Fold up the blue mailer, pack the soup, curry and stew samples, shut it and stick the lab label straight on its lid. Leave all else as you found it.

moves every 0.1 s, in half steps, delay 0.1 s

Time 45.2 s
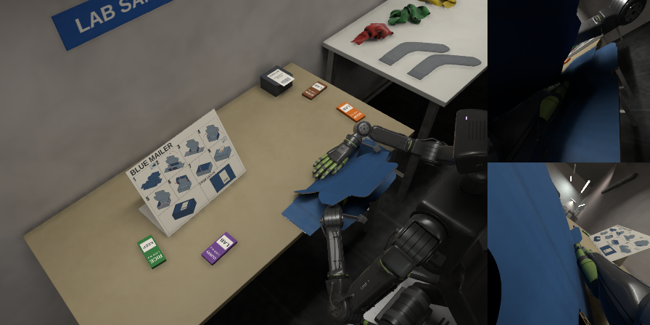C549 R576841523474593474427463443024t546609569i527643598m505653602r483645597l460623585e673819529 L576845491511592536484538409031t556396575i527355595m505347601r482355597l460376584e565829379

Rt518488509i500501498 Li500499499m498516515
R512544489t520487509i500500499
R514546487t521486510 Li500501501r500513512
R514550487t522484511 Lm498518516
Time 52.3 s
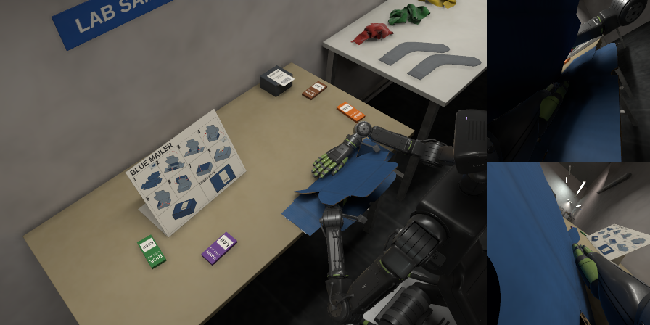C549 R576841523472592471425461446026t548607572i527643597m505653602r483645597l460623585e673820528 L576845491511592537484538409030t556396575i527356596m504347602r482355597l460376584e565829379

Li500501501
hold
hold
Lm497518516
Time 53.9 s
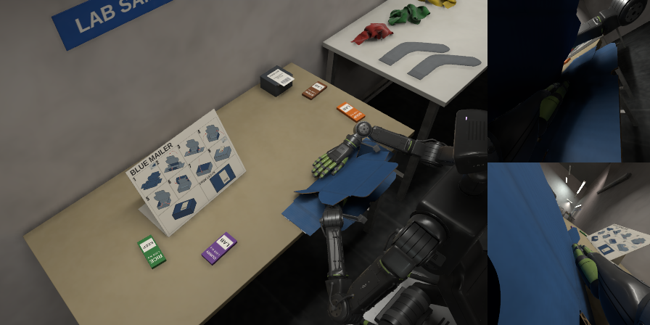C549 R576841523472592471425460446026t548607572i527643597m505653602r483645597l460623585e673820528 L576845491511592537484538409030t556396575i527356596m504346602r482355597l460376584e565829379

Lm497517515
Lr498513512
hold
Lm497518516
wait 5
Lr499512512
hold
R516552488 Lm497519516
R514546491
R509532496
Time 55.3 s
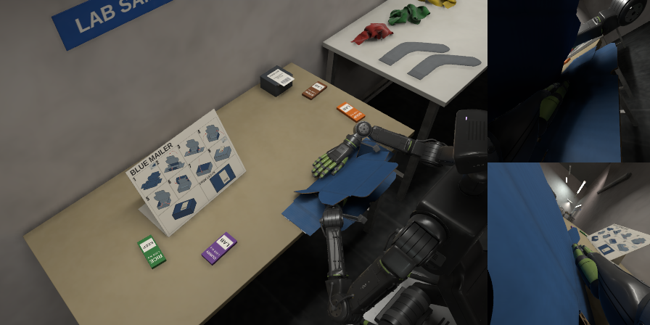C549 R576841523473592471425461446026t549607572i527643597m505653602r483645597l460623585e673820528 L576845491511592537484538409030t556396575i527356596m504347602r482355597l460376584e565829379

R504516501 Lm498519516
R499502506t528474512
R495492513517492502500t526476510 Li500501501
R489482533511494506500t525477508
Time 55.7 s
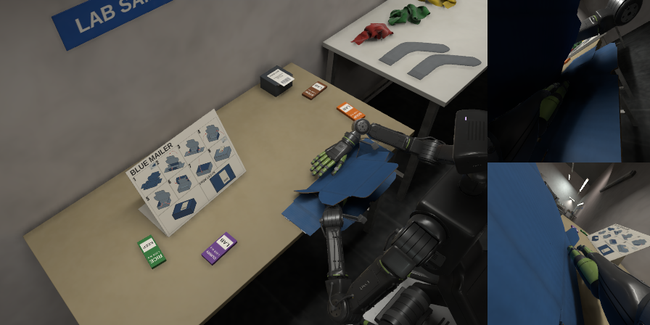C549 R573837525474593474425464444036t558598582i527643597m505653602r483645597l460623585e670817530 L576845491511592536484538409030t556396575i527356596m504347601r482355597l460376584e565829379

R483478555508496507500t521482505 Lm497519517
R487484564t514487502
R492490565505498505500t506494500
R497496554504500501500t503499498 Lm498519517r499512511
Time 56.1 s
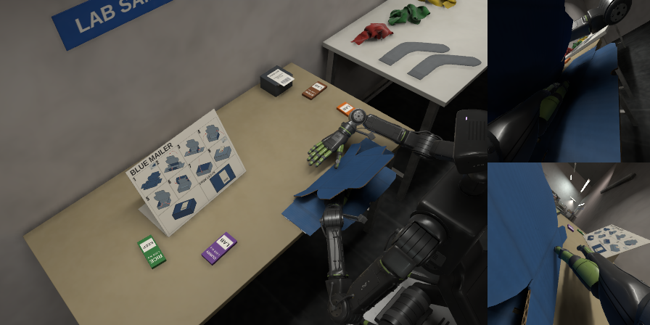C549 R571834535472593476427464443051t577582586i527643597m505653602r483645597l460623585e666812533 L576845491511592536484538409030t556396575i527356597m504347602r482355597l460376584e565829379

R504500546506500499500t498504497
R514502548507500496500t496508495
R526502554507500492500t489513494
R544498562510498488500t489513495
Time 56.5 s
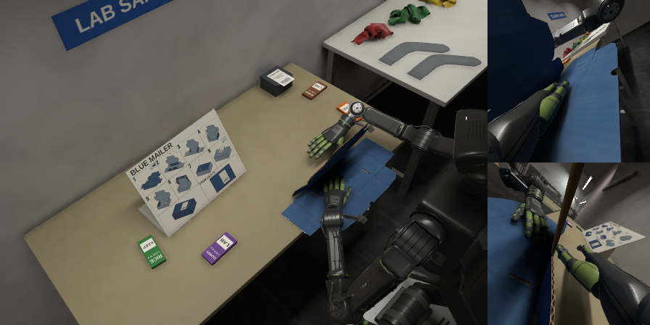C549 R574834548475595480426468441044t573590580i527643597m505653602r483645597l460623585e664806536 L576845491511592536484538409030t556396575i527356597m504347602r482355597l460376584e565829379

R560496571513498485500t488511496 Lr500512512
R569494575513498485500t490508497
R570494577513498485500t490506498
R570496577515498483500t494504498
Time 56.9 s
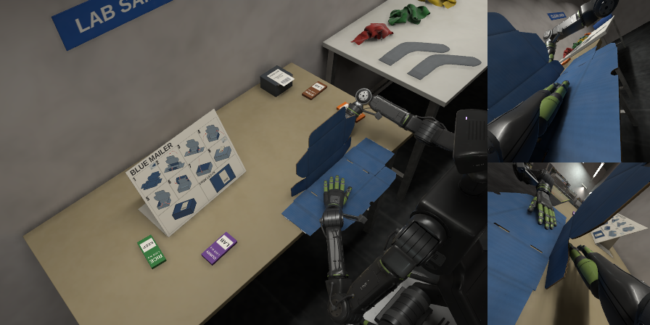C549 R590833564486598489424483437032t559602576i527643597m505653602r483645597l460623585e668799542 L576845491511592537484538409030t556396575i527356597m504347602r482355597l460376584e565829379

R567496574513498483500
R553496558509498486500
R537496541508498490500 Li501501501
R517498521t501500500
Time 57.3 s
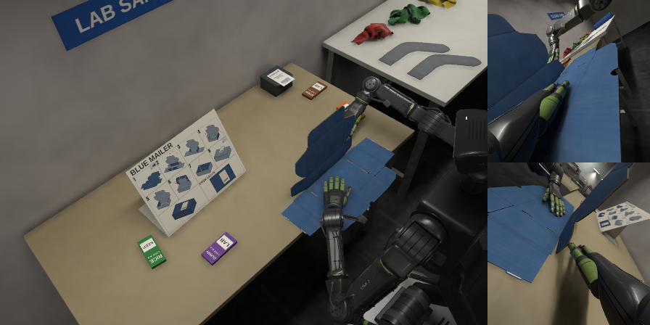C549 R602832577496600497424495435029t556604574i527643597m505653602r483645597l460623585e670793546 L576845491511592537484538409030t556396575i527357597m504347602r482355597l460376584e565829379

R504500509
Rt499500500 Li500501501m498519517
Rt497501500 Lr499513511
R500500498502500498500t496501500
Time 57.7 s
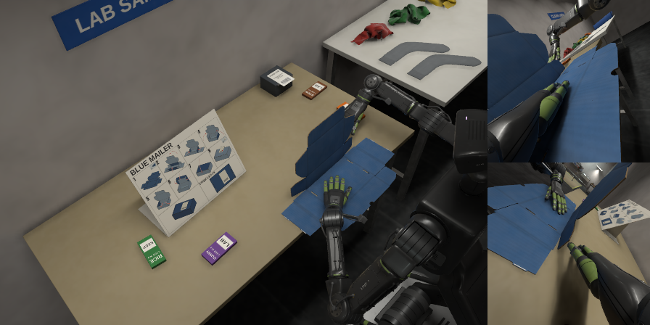C549 R603832579497600498424496435030t556604574i527643597m505653602r483645597l460623585e670792546 L576845491511592537484538409030t556396575i527357597m504347602r483355598l460376584e565829379

R502496491505498493500t499501500
R507492484505498487500e511494504 Lr499513512
R515490476508496480500 Lr499514512
R525488472509494477500 Li500501501r499514513
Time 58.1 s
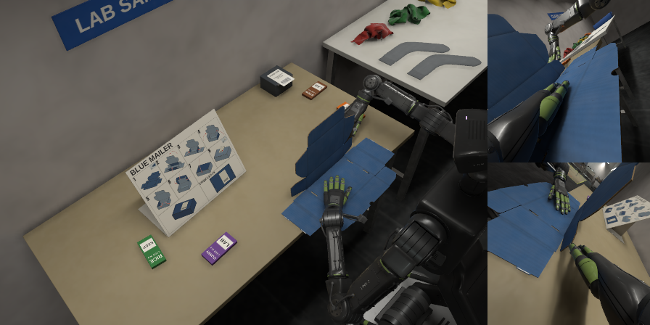C549 R605830575507600502426507434029t555604574i527643597m505653602r483645597l460623585e673791546 L576845491511592537484538409030t556396575i527357597m504347602r482356597l460376584e565828379

R540496477507498484500
R555502482
R558502475502504498500 L500536492i500501502r499513513
R551498462502506498500
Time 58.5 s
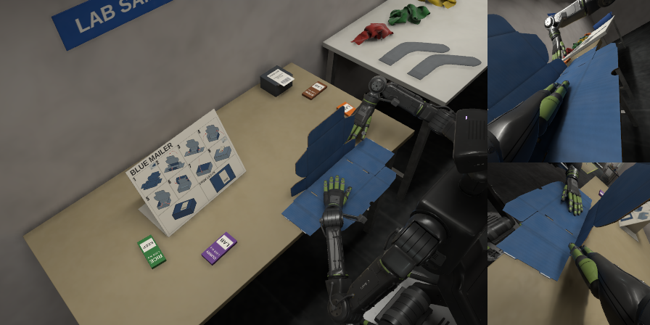C549 R617830570514599506426515434029t555604574i526643596m505653602r483645597l460623585e685795547 L576845491511592537484538409030t556396575i527357597m504347602r482356598l460376584e565828379

R538494451500510498500i501500501 Li500500501r499512512
R529492443501514496500
R517492437503518495500 Li499502502m498518516
R506492433501522496500i502500500 Li499503504r500512511
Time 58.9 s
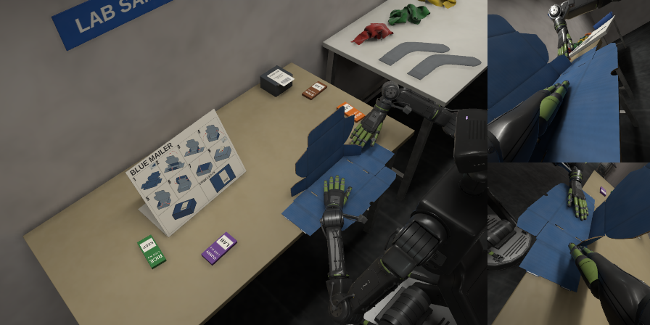C549 R623828559517598507421518441029t555604574i526643597m505653602r483645597l460623585e695797545 L576845491511592537484538409030t556396575i527356597m504347602r482355598l460376584e565828379

R493492432501524494500i502500500 Li499503503
R486492434503526493500 Li500501501
R476494438503528493500i502501499 Li500502501
R469496441500530492500i501501499 Li500500499
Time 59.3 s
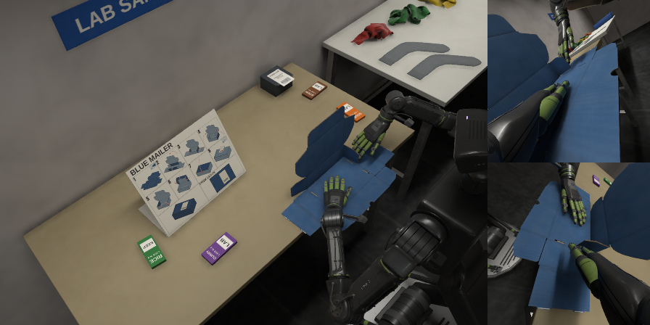C549 R622826544522597506412523458029t555604574i527643598m504653602r483645597l460623585e700799544 L576845491511592537484538409030t556396575i527357597m504347602r482355598l460376584e565828379

R462496447500534492500i499500499
R459498454502534491500 Li500500501
R461498463500530492500 Li500500501
R466498475501526494500m500501498
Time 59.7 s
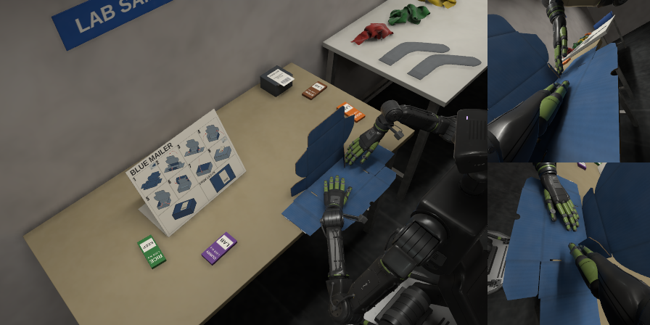C549 R614826532530595499406529484029t555604574i527643597m505653602r483644599l461623585e689802543 L576845491511592537484538409030t556396575i527356597m504347602r482355597l460376584e565828379

R479500486500516498500m500501499
Lm499518516
R497500503500500500500r499502498
Rm500499501 Li500501500
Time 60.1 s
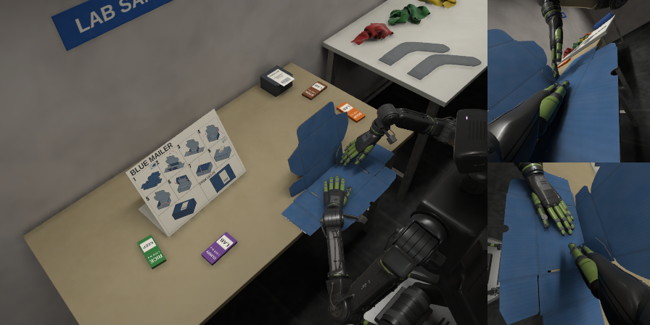C549 R611825530531595497405530491030t555604574i527643596m505654601r483644599l461623585e686803543 L576845491511592537484538409030t556396575i527356597m504347602r482355597l460376584e565828379

hold
Rr499502497 Li500500499
Li500501500
Li501500500
Li500500501
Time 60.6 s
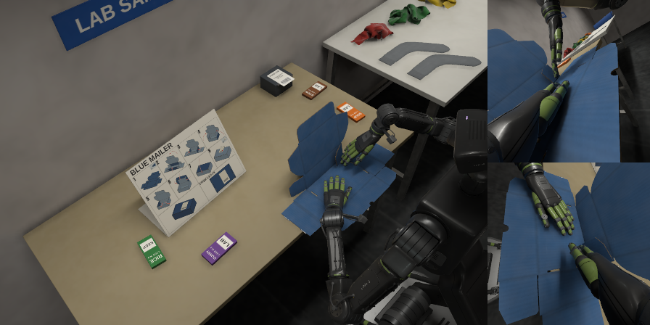C549 R611825530531595498405531491029t555604574i527643596m505653602r483644598l461623585e686803543 L576845491511592537484538409030t556396575i527357596m504347602r482355597l460376584e565828379

Rr498502497
R501492506500496500500
R502486510500494502500r498502498
R500490508r499501499
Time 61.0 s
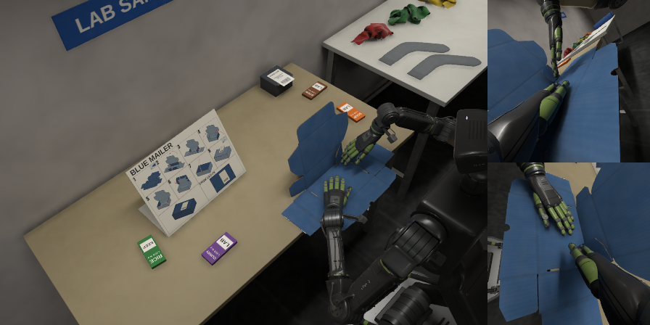C549 R612824530531595499405530489029t555604574i527643596m505653602r482645597l461623585e686802543 L576845491511592537484538409030t556396575i527356597m504347602r482355597l460376584e565828379

Rr499501499
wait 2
Rr499501499
R498500502
R499500504
Rr499502499
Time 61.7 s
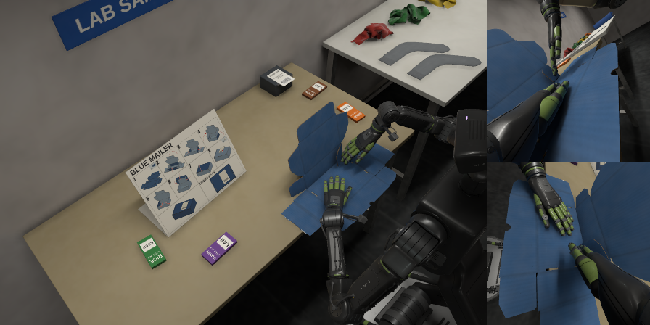C549 R612823531530595499405530488029t555604574i527643596m505653602r482645597l461623585e687802543 L576845491511592537484538409030t556396575i527356597m504347602r482355597l460376584e565828379

hold
hold
R510472516497486505500r499502498
R524442527496472511500r499501498
R535434527497470515500
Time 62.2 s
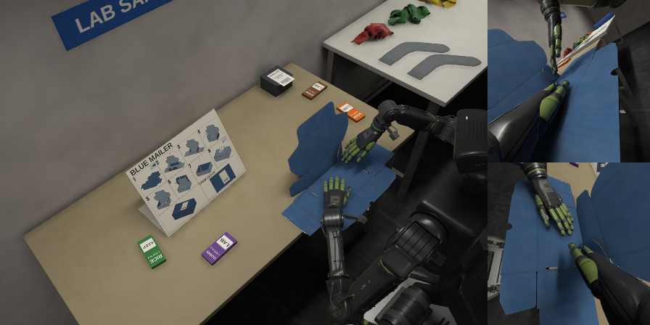C549 R614819533527596500406527481029t555604574i527643596m505653602r482646596l461623585e689799545 L576845491511592537484538409030t556396575i527356597m505347602r482355597l460376584e565828379

R543442528495470515500r500499501 Lm498518515
R541472540494478522500r501500500
R535506556491486526500r501499500 Lr500511512
R529532569490492531500 Lm498519516
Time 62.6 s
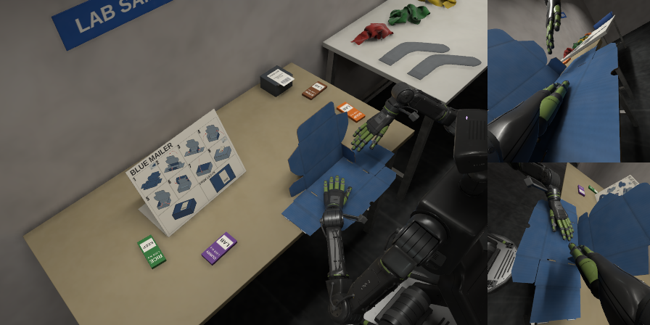C549 R622810541512599501408511462029t555604574i527643596m505653602r482643600l461623585e703797544 L576845491511592537484538409030t556396575i527356597m504347602r482355597l460376584e565828379

R525546577489496533500r500499500 Lr500511512
R518550576491498533500r499504495 Lm498520517
R505552572490500531500 Lr500511511
R472552561491502524500 Lr500512512
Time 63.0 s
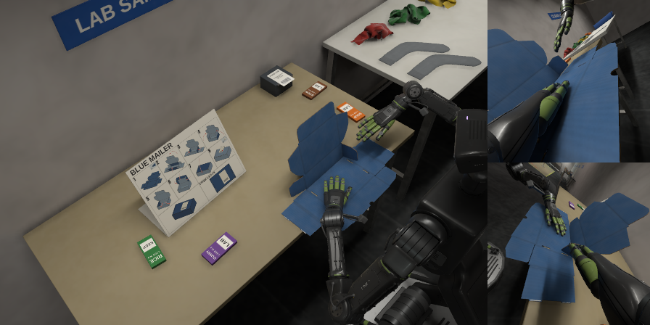C549 R626820556486599493410485460029t555604574i527643596m505653602r483640603l461623585e713802538 L576845491511592537485538409030t556396575i527356597m504347602r482355598l460376584e565828379

R439552550494502520500 Lm499520517r500511510
R419550542496502517500
R412550537495502515500 Lr500510509
R411546523494502511500 Lr500510509
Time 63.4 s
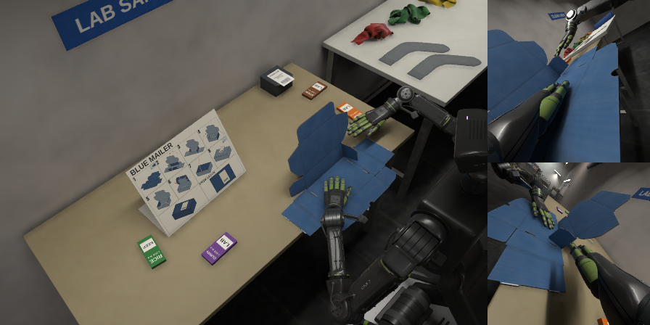C549 R613831567471595487413468463029t555604574i527643596m505653602r482642602l461623585e698809538 L576845491511592537485538409029t556396575i527357597m505348603r483356599l460376584e565829379

R409538505496502511500 Lr500509508
R406530483498500509500 Lm498519516r500508507
R408520465499498504500 Lm498518516r499507506
R427504448500494502500e461508492 Lr499506505
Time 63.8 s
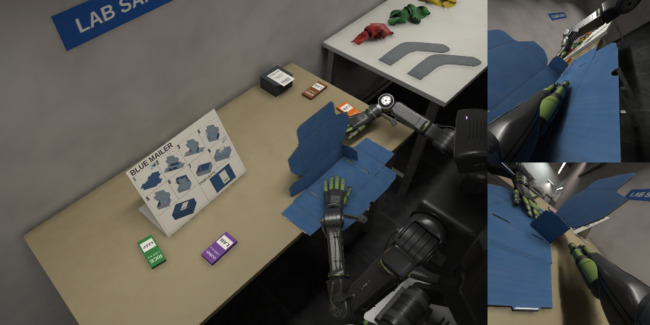C549 R596838568464592484415460465029t555604574i527643596m505653602r482642602l461623585e685812537 L576845491511592537485539409029t556396575i527357597m505348603r483356599l460376584e566829379

R453490443500492502500 Lm498518516r499505504
R484482454500492502500 Lm498517516r499504503
R505484468500490500500 Lr499503502
R510490488500492500500 Lr498503501
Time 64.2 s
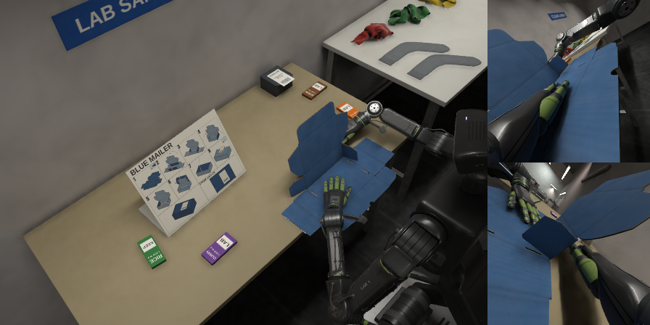C549 R585837556464591482418460459029t554604574i527643596m505653602r482642602l461623585e680814535 L576845491511592537484538409030t556396575i527356597m505346602r483355597l460376584e565829379

R504496501t501499500 Lr498502501
R499500513 Lr498502500
R501504522500502500500 L499532494r498503501l500501501
R519504541 L499534494i500502502r499504503
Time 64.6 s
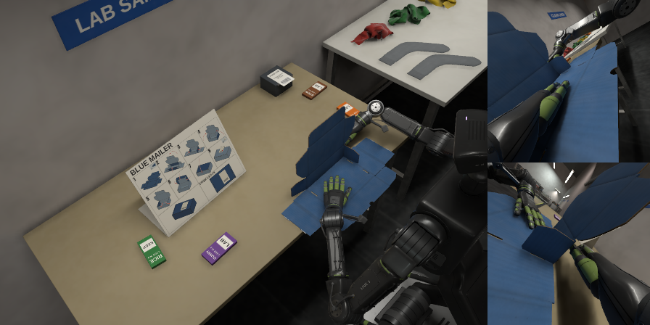C549 R586836556464591481419459457029t555604574i527643596m505653602r482642602l461623585e680813536 L576846491512592536485538409031t556396575i527355595m505345600r482353594l460376584e565829379

R539502559502502498500 Lr499504505
R554502572501502496500 Li500503503m497520518l499501501
R560502577501502496500 Lm497521518r500504506
R551502567 Lr500505506l499502501
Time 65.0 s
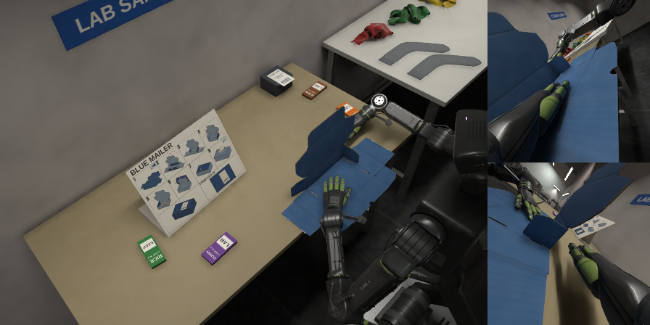C549 R596837569465592483418461458030t555604574i527643596m505653602r482642602l461623585e682808540 L576846491512592537484538409031t556396575i527356595m505345600r481354594l460376584e565829379

R536502545 Li500503504l500502502
R517502523 L498536492m497521519r500505506l500503502
R504500507 Li500503504r500505506
Lm497522519r500505507l500503503
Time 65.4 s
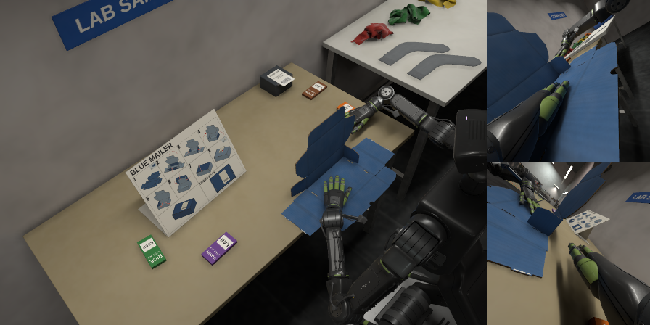C549 R603837578466592483418462459030t555604574i527643596m505653602r482642602l461623585e682805541 L576846491511592537484538409031t556396575i527356596m504345600r482354595l460377584e565829379

Lr501506507
R502500500r500503496 L501534494i500504504m497522520r501505506
R517498494500502498500 L501530494479500498500i500504504m497523520r501507507l501503504
R538498488 L501522494481500498500l501502503
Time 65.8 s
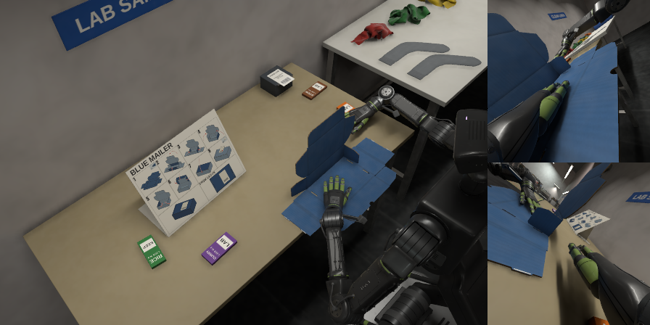C549 R604837577466593483417462459030t555604574i527643596m505653602r483642602l461623585e685806541 L576845491511592537485539409030t556396575i527356597m504346601r482354596l460378585e566829379

R565496478500500500500 L501512494484500499500i500503504r501506507l501503503
R585496469e599512483 L501502494488500501500r501507507l500501502
R595494465 L501494496490500500500l500499499
R595492465 L499486496494502499500i500498498m498518514r501503503l500498498
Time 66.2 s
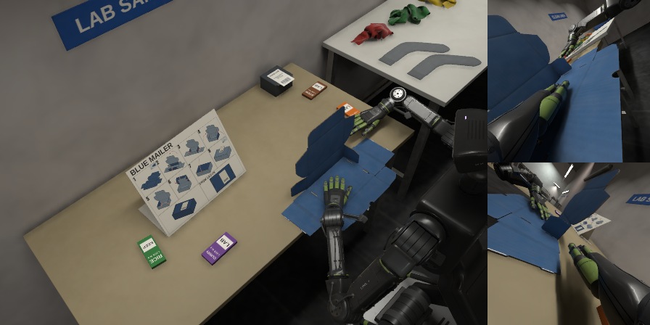C549 R619836572466593484417463459030t555604574i527643596m505653602r483642602l461623585e705809537 L576843492511592537485539409026t556396575i527359600m503352608r482360602l460379588e565828379

R592496460 L495478497494508501500i500497497m499514511r501499499l500498498
R584498455498498502500 L490472500491514506500i500498497m501510507r500494495
R575502449497498503500 L485464505484524510500i500499498r500495495
R570508446497500505500 L480458511480534512500i500498497m502495497r499496496
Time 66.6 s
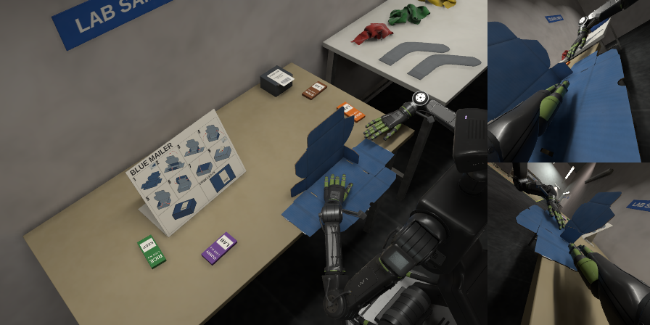C549 R637836564466592484417462459030t555604574i527643596m505653602r483642602l461623585e721808531 L575839492511593534479536409021t556396575i527357598m502364618r483359601l460377585e561826382

R568512444497498505500 L476454511478538513500i500498497m502484487
R565512443497498505500 L476454511478538513500m501484486r500499499
R565510443495498505500 L478454513478538513500m501488489
R564510445 L480454511480536512500m500494494
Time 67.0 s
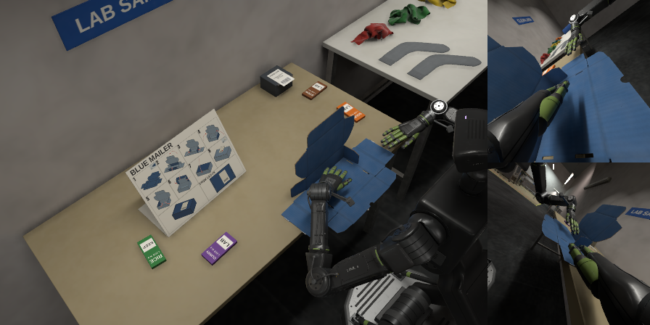C549 R652838552462591482419458459030t555604574i527643596m505653602r483642602l461623585e737806519 L571830494508598516451518415026t556396575i526359600m504352608r482355597l460377586e548816398

R550508455497498503500 L481462508484530512500
R536506466e525500464 L487474505489522506500
R519502482e515496483 L494486501495512503500m500501500
R505500493500500500500
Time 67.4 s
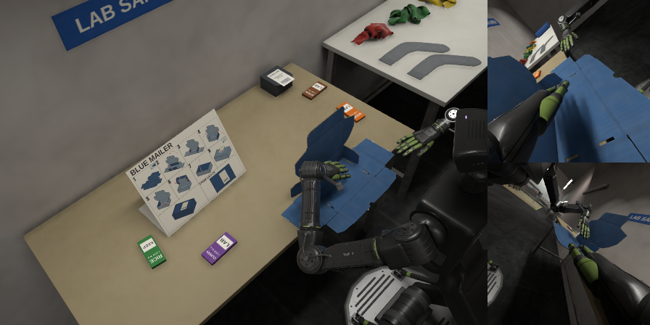C549 R663840542460589479421455459030t555604574i527643596m505653602r483642602l461623585e747806507 L567821496502600502431503428027t556396575i526359600m504349605r483355597l460377586e542807413

Lm500501500
Lm500496494
R500498500
hold
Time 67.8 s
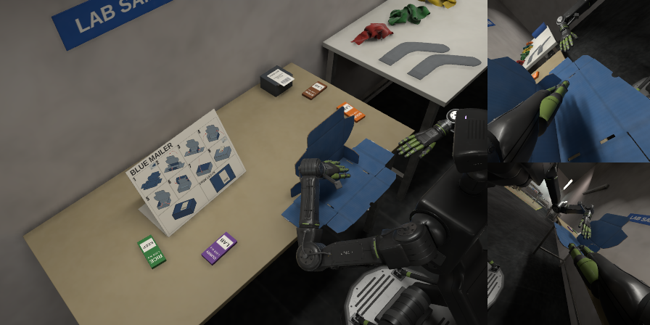C549 R663840541460589479421455459030t555604574i527643596m505653602r483642602l461623585e747806507 L567821496502600502431502428026t556396575i526359600m504351608r483355597l460377586e542807413

R499496496 L498500498
L497500497
R501496496 L497500497
Lm500501500
